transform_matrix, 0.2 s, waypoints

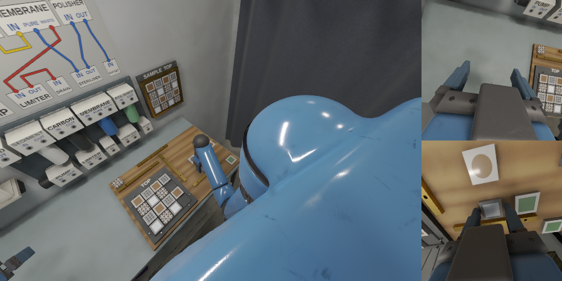R 416 -353 40, -1 0 -100, -1 -100 0, 56. L 491 330 269, 60 0 -80, 0 -100 0, 94. Base. Camera 82 -56 820, 43 -46 -77, -73 -68 0
right matrix: 1.000 -0.010 -0.006 0.416 -0.010 -1.000 -0.002 -0.353 -0.006 0.002 -1.000 0.040; gripper: 0.056
left matrix: 0.798 0.003 0.603 0.491 0.005 -1.000 0.000 0.330 0.603 0.003 -0.798 0.269; gripper: 0.094
base: 0.000 0.000 0.000

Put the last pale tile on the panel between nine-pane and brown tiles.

right matrix: 1.000 -0.010 -0.005 0.416 -0.010 -1.000 -0.002 -0.353 -0.005 0.002 -1.000 0.036
base: 0.000 0.000 0.001
